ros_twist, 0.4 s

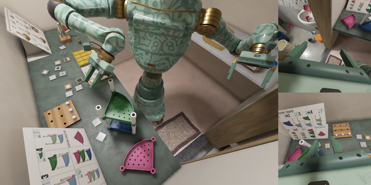R 513 -204 322, 67 -38 -64, -50 -87 0, 40. L 307 442 339, 74 -8 -67, -36 -89 -29, 110. Base. Camera 779 89 754, -54 -14 -83, -29 96 3

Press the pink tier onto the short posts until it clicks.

right_twist: {linear: {x: 0.000, y: 0.000, z: 0.000}, angular: {x: 0.00, y: 0.00, z: 0.00}}
right_gripper: {position: 0.040}
left_twist: {linear: {x: 0.000, y: 0.000, z: 0.000}, angular: {x: 0.00, y: 0.00, z: 0.00}}
left_gripper: {position: 0.110}
cmd_vel: {linear: {x: 0.074, y: 0.011}, angular: {z: -0.557}}
